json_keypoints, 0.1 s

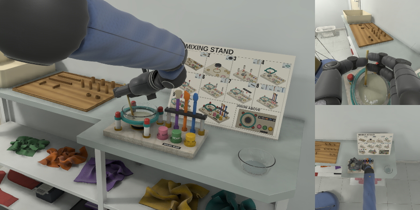R 713 -341 141, 6 88 -47, 100 -7 0, 0, tips 0 -12 159, 15 9 160, -15 9 160. Base. Camera 133 -1138 518, 62 68 -40, 75 -66 3
{"arm": {"points": [705.7, -446.2, 197.9, 702.9, -340.0, 141.2, 722.9, -341.4, 141.1], "thumb": [0.0, -11.7, 158.7], "index": [15.2, 8.8, 160.2], "middle": [-15.2, 8.8, 160.0]}, "base": [0.0, 0.0, 0.000]}

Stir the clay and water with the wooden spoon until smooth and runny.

{"arm": {"points": [725.9, -460.0, 198.2, 722.4, -353.8, 141.5, 742.9, -355.2, 141.4], "thumb": [0.0, -5.0, 155.2], "index": [15.2, 2.8, 157.0], "middle": [-15.2, 2.8, 156.7]}}
